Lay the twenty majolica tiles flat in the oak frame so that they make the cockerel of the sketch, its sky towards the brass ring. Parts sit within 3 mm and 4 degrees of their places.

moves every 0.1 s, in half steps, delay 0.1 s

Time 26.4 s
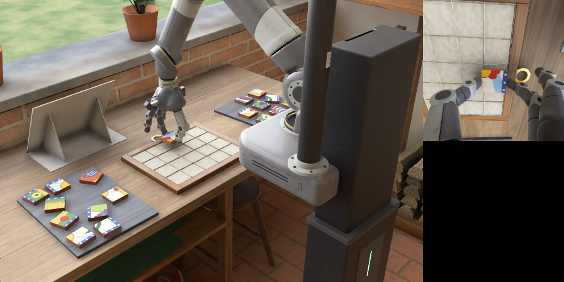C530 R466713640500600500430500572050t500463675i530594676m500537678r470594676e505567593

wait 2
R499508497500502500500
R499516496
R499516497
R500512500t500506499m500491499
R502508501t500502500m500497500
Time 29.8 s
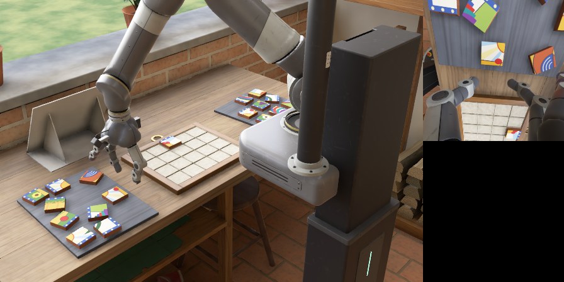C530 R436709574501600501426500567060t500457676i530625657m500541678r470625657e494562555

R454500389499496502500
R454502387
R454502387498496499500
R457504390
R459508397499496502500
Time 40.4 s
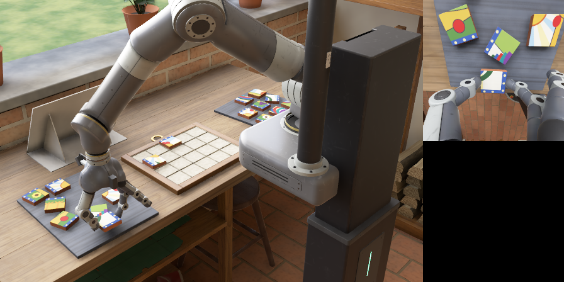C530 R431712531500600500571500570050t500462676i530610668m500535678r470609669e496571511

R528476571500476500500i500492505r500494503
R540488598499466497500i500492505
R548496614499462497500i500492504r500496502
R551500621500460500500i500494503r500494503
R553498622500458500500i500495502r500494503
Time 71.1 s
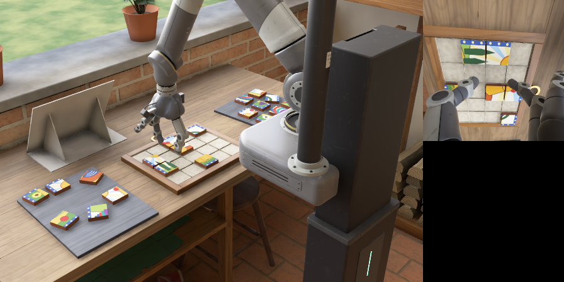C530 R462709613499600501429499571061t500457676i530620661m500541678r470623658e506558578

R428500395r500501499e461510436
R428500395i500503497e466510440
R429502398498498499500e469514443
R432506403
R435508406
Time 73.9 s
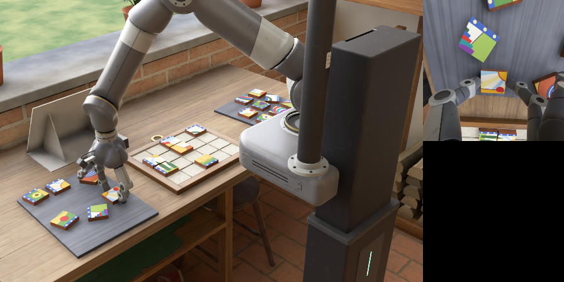C530 R429719566500600500428500570051t500461676i530623659m500535678r470622659e487571552

R504462506i500492506m500488498r500492506
R509456516i500492506r500492506
R525464538i500492505r500492505
R541476560i500492505m500488497r500492505
R554488584i500492505r500492505
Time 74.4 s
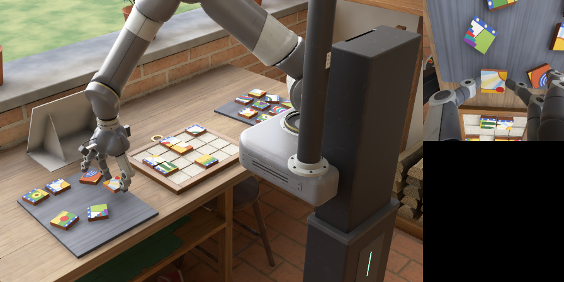C530 R432710570500600500428500570050t500462676i530610668m500535678r470610668e492565554

R564496598i500492505r500492505
R568498604501502498500i500492505r500492504
R568500604
R567502599
R564506596i500499500r500497501
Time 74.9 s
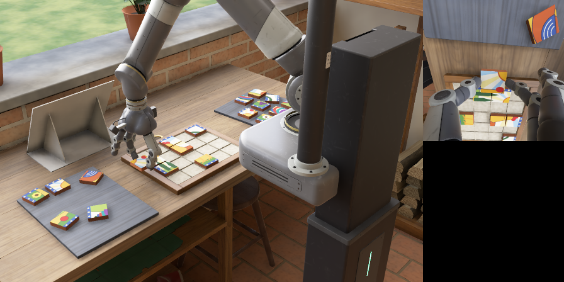C530 R451709599500600500429500570050t500462676i530599675m500535678r470598675e502559572

R556512583
R546516569500502500500
R534516550i500498500
R522514535
R511508518i500497501
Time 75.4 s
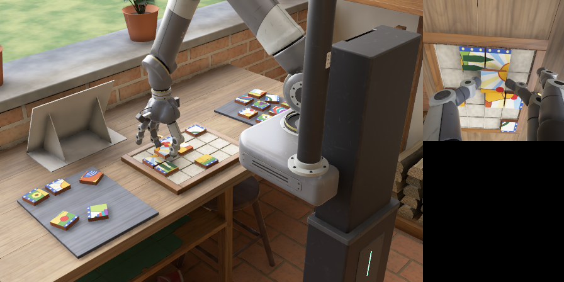C530 R463712617500600500429500571050t500462676i530597675m500535678r470595676e505561582

R506504508
hold
hold
hold
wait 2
R500506500
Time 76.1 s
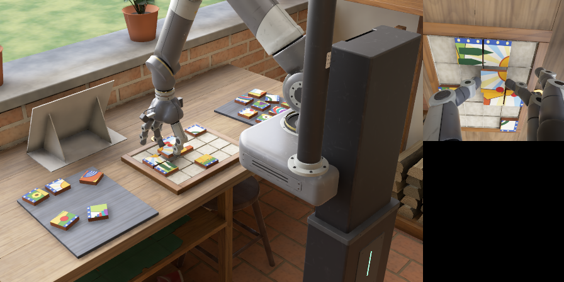C530 R465714620500600500429500571050t500462676i530594676m500535678r470595676e505562584

R501514498
R499516497
R498512499t500506499m500491498
R500508500t500502500m500497500
R500504500t500499500m500501500
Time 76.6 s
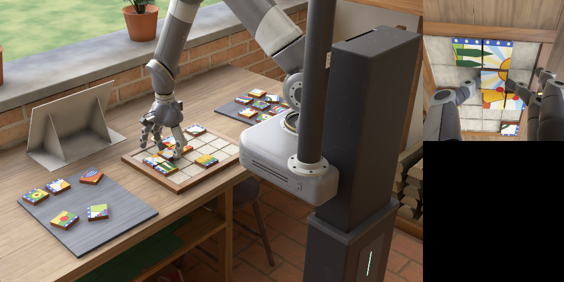C530 R465717619500600500429500571050t500462676i530594676m500535678r470595676e504563585

R496502505t500498500m500502500
R492500510500498500500t500497500m500503500
R493500508t500497500
R496500505i500502499m500503500r500502499
hold
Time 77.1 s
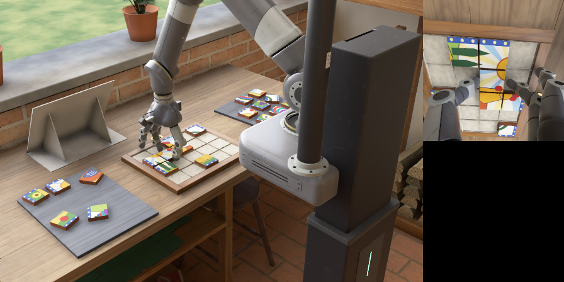C530 R464717621500600500429500570056t500458676i530594676m500538678r470595676e503564586

hold
hold
R501490498
R502478494t500499500m500501500
R499470491i500509496r500508496
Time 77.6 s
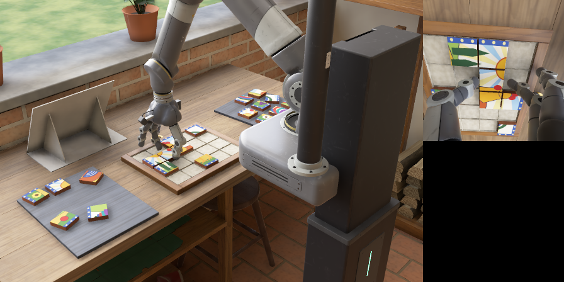C530 R463716621500600500429500570060t500457676i530596675m500540678r470597675e503564586

R489466488i500518490r500517490
R470472471500498500500i500520488r500520488
R449482453i500516489r500517488
R430492434500496500500i500512491r500511492
R414500424500494500500i500508494r500507494
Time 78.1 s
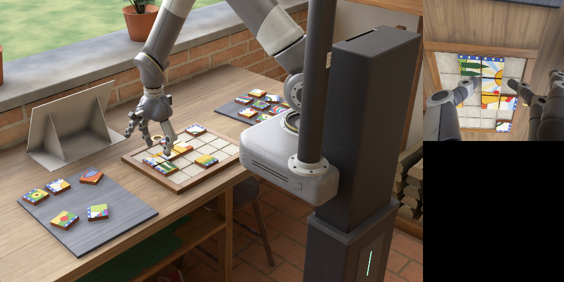C530 R455709612500600500428499569061t500457676i530618663m500541678r470619662e504560579

R408502422501494498500i500505496
R403500425500494500500i500502498r500502498
R399500425499494502500
R399500430500494500500
R394500434500494500500i500503497
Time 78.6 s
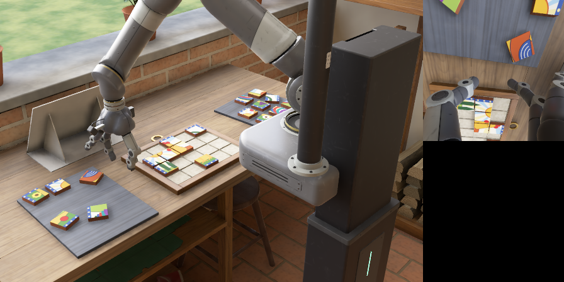C530 R425709590501600501424500565061t500456676i530622660m500541678r470624657e490569565

R388500438499494502500
R384500443499494502500
R385502446499494502500
R390506452499494502500
R397508461499494502500
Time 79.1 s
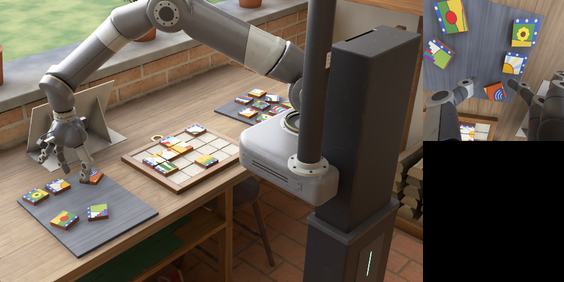C530 R397709575501600500421501561061t500456676i530622659m500541678r470624657e479584559

R412508468
R426510475501496503500
R438510479
R450510485
R463508490499498504500
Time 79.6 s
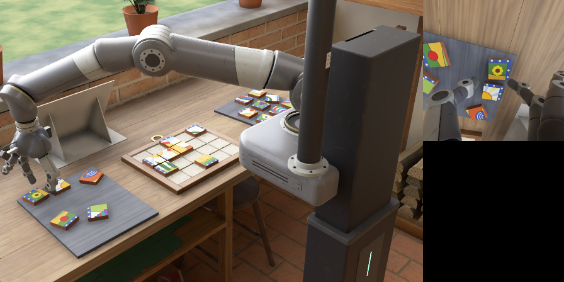C530 R375712567501600501419501558061t500456676i530622659m500541678r470624657e468610555

R479504493
R491500497
hold
R499500502500500500500
hold
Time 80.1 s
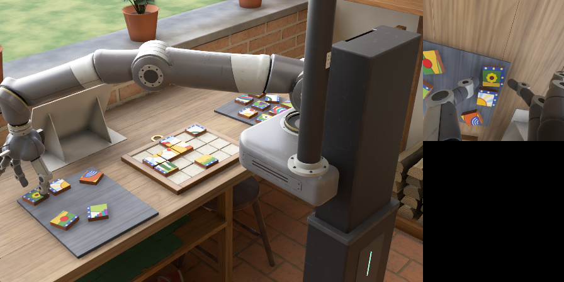C530 R371713566500600500418500557061t500456676i530622659m500541678r470624657e467619555

hold
hold
R500512500
R498524499
R497528501
R499524502t500504500i500503497m500495500
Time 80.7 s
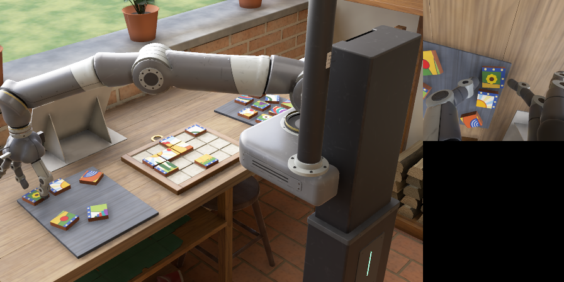C530 R371715566500600500418500557061t500456676i530622659m500541678r470624657e466622555

R502516501t500505500
R500508500t500505500m500495500
R500502500t500505500i500503497m500495500
Rt500499500m500494500
Rt500501499m500497499
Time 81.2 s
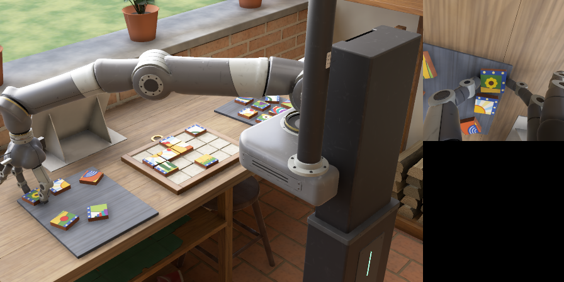C530 R371719566500600500418500557052t500461676i530621660m500536679r470624657e466625555

Rt500504499i500502498m500493498r500498502
R500500500t500508498i500498502m500489497r500493506
R500490500t500509498i500494505m500488497
R502476501i500492506r500492506
R508460501500496500500t500508499i500492506r500492506
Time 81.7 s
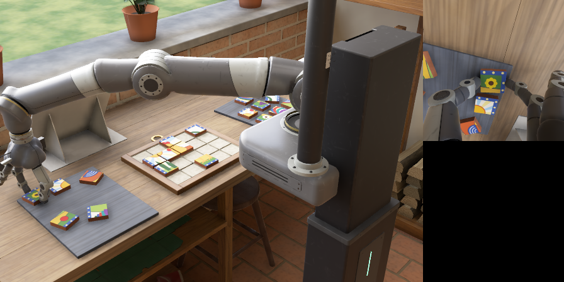C530 R371719566500600500418500557050t500461675i530618663m500535678r470619662e466625555

R516456503500494500500i500494504r500492506
R531464508500488500500i500494504r500492505
R549478512500482500500i500495503r500492505
R561484514500478500500i500494503r500492505
R574490517500472500500i500495503r500492505
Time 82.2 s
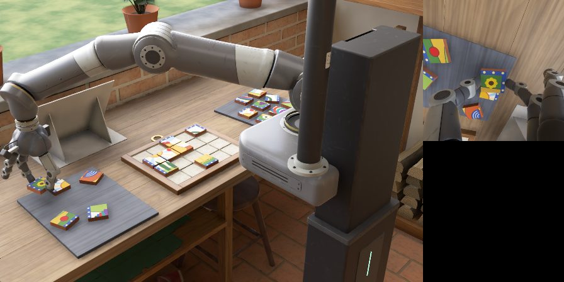C530 R378710568500600500413500549050t500461676i530608670m500535678r470607670e469605556

R585496518501468498500i500495503r500492504
R592500521501466498500i500495503r500495502e538422513
R605500526501460498500
R616498527499456497500i500498501r500497501
R621498529499456497500
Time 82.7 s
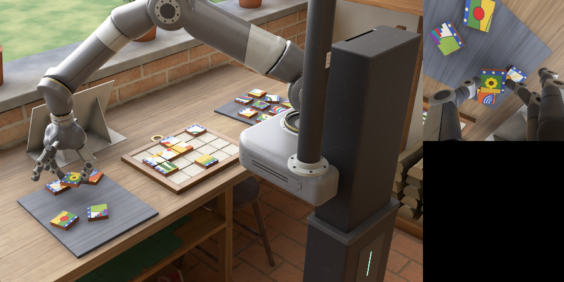C530 R405709574499600501401499515050t500461676i530600675m500535678r470597675e484576562

R622500531501456498500
R623500530501454496500
R624500528499454496500
R623500530499454497500
R619502530499456497500
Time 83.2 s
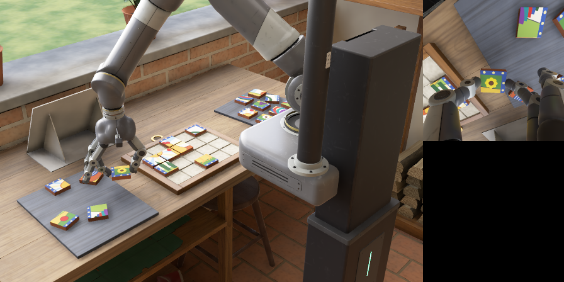C530 R439709582499600500405499470050t500461676i530599675m500535678r470595676e501560572

R616508527501456498500
R608512524501460498500
R593514524501466498500
R574514519499472497500
R552514514499480497500
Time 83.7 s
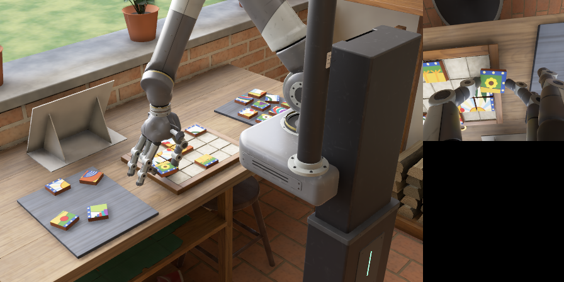C530 R466711588499600500421499438050t500461676i530599675m500535678r470595676e511554578

R533510507501488498500
R518506502501494498500
R508502501
hold
hold
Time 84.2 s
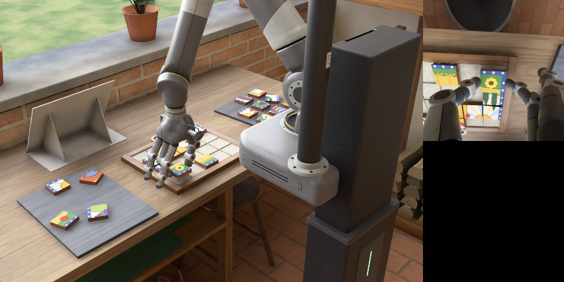C530 R475714590500600500429500430050t500461676i530599675m500535678r470595676e514554581

hold
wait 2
R500506500
R500514500
R500514500
R499512502t500506499m500491498
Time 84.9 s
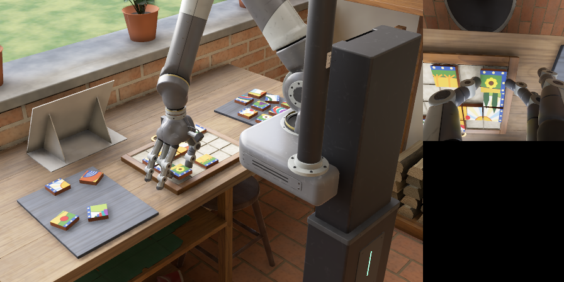C530 R475716590500600500429500430050t500461676i530599675m500535678r470595676e512555581

R502508501t500502500m500497500
R500504500t500499500m500501500
R496502494t500498500m500502500
R491500490t500497500m500504500
R491500490
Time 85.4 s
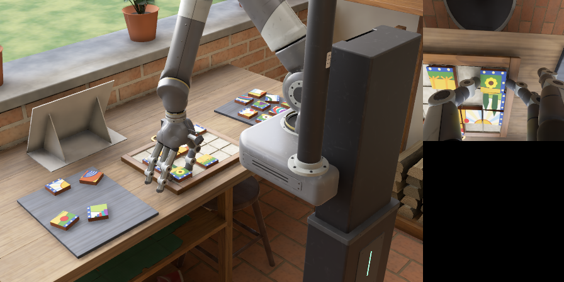C530 R475717590500600500429500430053t500460676i530599675m500535678r470595676e510556582

Ri500502499r500502499
Ri500503498m500503500r500504498
hold
hold
hold
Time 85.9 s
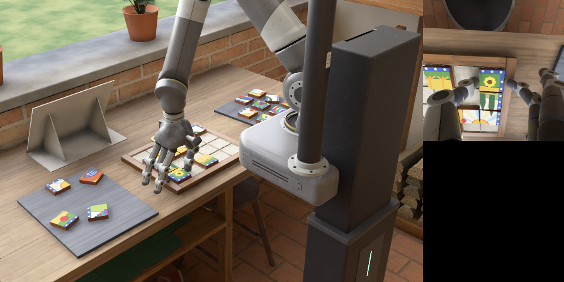C530 R473717588500600500429500430059t500457676i530602673m500539678r470598674e510556581

R501490503
R501478503500498500500t500499499m500502500
R499470497500496500500t500499500i500507496m500501500r500507496
R489468490500492500500i500514491m500501500r500514492
R464474471500480500500i500516489r500516490
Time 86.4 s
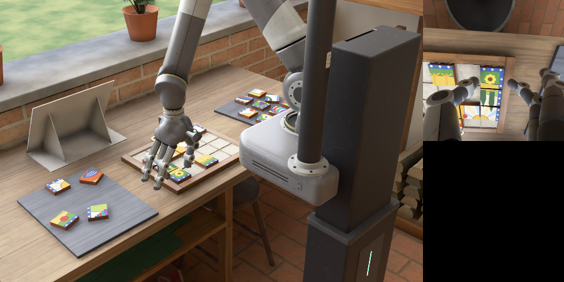C530 R473713588500600500430500429060t500457675i530604672m500541678r470600673e513554580

R440482452500466500500i500514490r500514491
R419492434500456500500i500509492r500511492
R404498423500448500500i500506495r500509493
R398500416500442500500r500506495
R396500416500442500500i500502498r500504497
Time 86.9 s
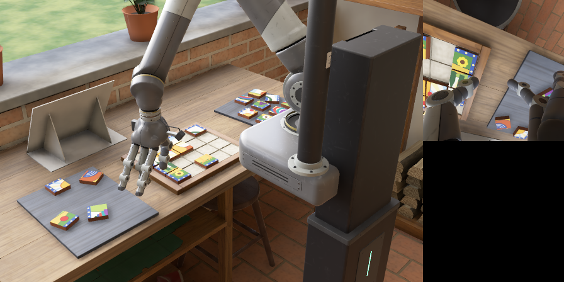C530 R453709572500600500463500407061t500456676i530624658m500541678r470622659e505558575

R401502418500444500500e443540476
R406506423500448500500e445544475
R417510433499454502500
R432514445499462502500
R452512460499474502500
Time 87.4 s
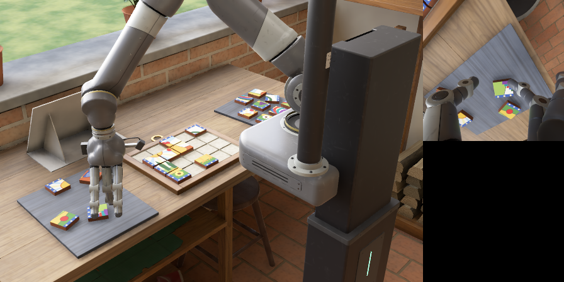C530 R429710553501600500509500400061t500456676i530624657m500541678r470625657e492568570

R467510472499482502500
R482506485499490502500
R493504496499496502500
R498500499
hold
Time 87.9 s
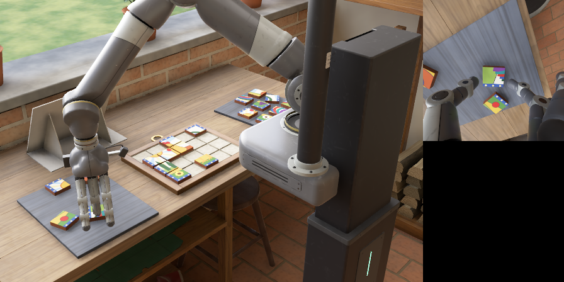C530 R420713546500600500525500403061t500456676i530624657m500541678r470625657e487574568

hold
hold
R500512500
R501524498
R501528498
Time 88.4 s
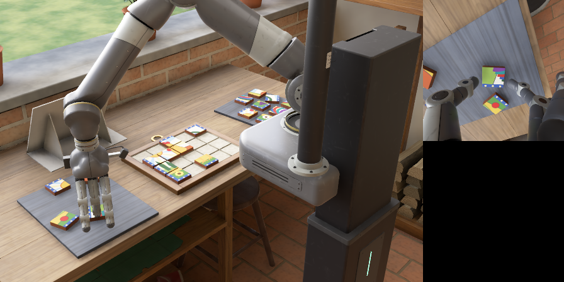C530 R420714546500600500525500403061t500456676i530624657m500541678r470625657e486574568

R500524500t500504500m500496500
R500516500t500505500m500495500
R500508500t500505500
R500504500t500505500m500495500
Rt500499500m500495500
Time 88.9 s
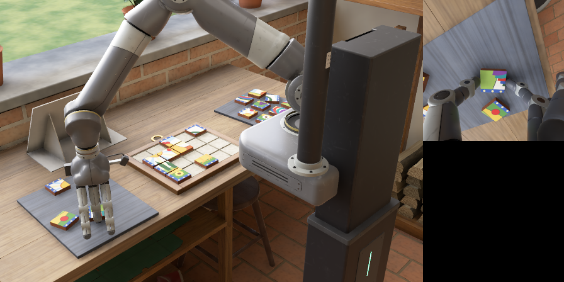C530 R420719546500600500525500403053t500461676i530624657m500536678r470625657e484578568

Rt500499500m500500501
Rt500503499i500499501m500496499
R502500501t500507499i500496504m500492498r500496503
R502490501t500510498i500493506m500489497r500492507
R501476503i500492506r500492506
R504462506500504500500i500492506m500488498r500492506
R513456513500510500500i500492506r500492506
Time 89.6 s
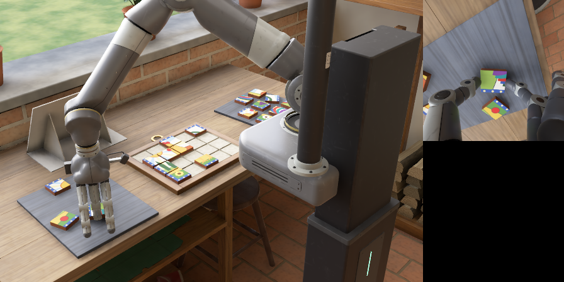C530 R420717546500600500525500403050t500462676i530618662m500535678r470618663e485576568

R531464534500526500500i500492505r500492505
R550476557500546500500i500492505r500492505
R570486579500562500500i500492505r500492505
R582494594500572500500i500492505r500492505
R587500598498576499500i500492505r500492504
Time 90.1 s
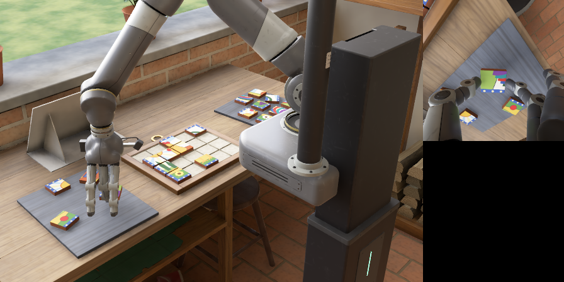C530 R434709560499600501484500401050t500462676i530605671m500535678r470605671e498563572

R589500598499578497500i500492504r500495503
R589500598501576498500
R590500601501576498500r500497501
R590498601501576498500i500497501r500499500
R588498600501576498500
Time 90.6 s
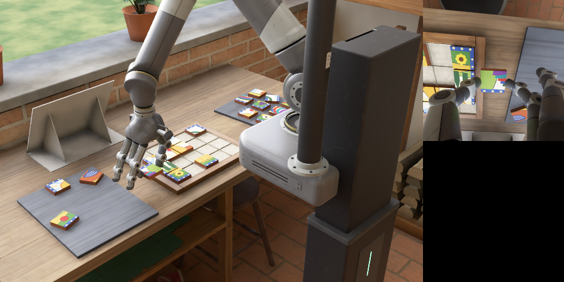C530 R456709585500600500426500433050t500462676i530596676m500535678r470598675e508556578

R589500598501576498500m500488497r500498501
R589500598500578500500
R589500598500578500500
R589500598501576498500
R583504596503574499500
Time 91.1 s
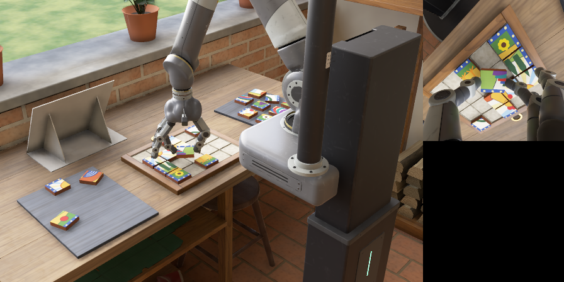C530 R481709613500600500400500503050t500462676i530594676m500535678r470596676e520553586

R579510591503570499500e517508536
R570514579500560500500e513512536
R560514565500550500500e510514533
R543514547501536498500e506514525
R527510532503524499500e502510518
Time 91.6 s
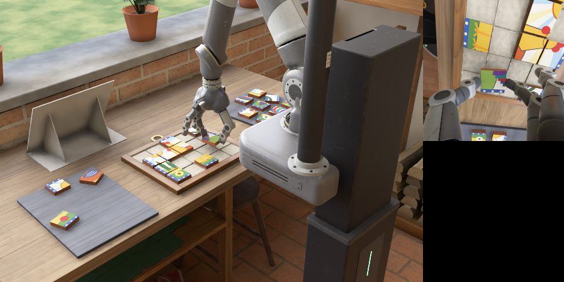C530 R502712636500600500421500561050t500462676i530594676m500535678r470595676e526555596

R515508518502514501500e501506509
R508502507502506501500e499502502
R504500501e498500499
Re498500499
hold
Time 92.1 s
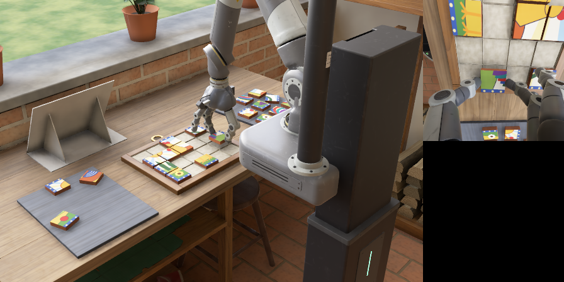C530 R507713640500600501430500571050t500462676i530594676m500535678r470595676e526557599

hold
hold
R501506498
R501514498
R501516498
R500514500499500502500t500506499m500491498
